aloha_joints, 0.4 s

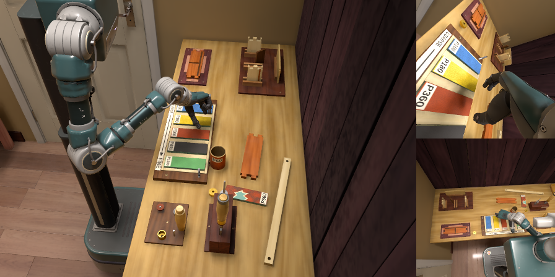R joints -2 21 -38 124 13 -65 -36, 383 15 92, 41 -15 -90, 30 95 -2, 65, tips 15 4 125, 24 84 125, 6 84 126, -10 40 66, -22 39 59. Torso joints 899. Base. Camera 483 -1003 1094, -5 67 -74, 100 8 0
[-0.041, 0.362, -0.665, 2.157, 0.222, -1.139, -0.629, 0.68, 0.015, 0.004, 0.125, 0.024, 0.084, 0.125, 0.006, 0.084, 0.126, -0.010, 0.040, 0.066, -0.022, 0.039, 0.059, 0.899, 0.000, 0.000, 0.000]

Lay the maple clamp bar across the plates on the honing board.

[0.018, 0.322, -0.457, 2.102, 0.236, -1.242, -0.483, 0.61, 0.015, 0.010, 0.124, 0.024, 0.081, 0.125, 0.006, 0.082, 0.125, -0.010, 0.040, 0.065, -0.021, 0.039, 0.059, 0.899, 0.000, 0.000, 0.000]
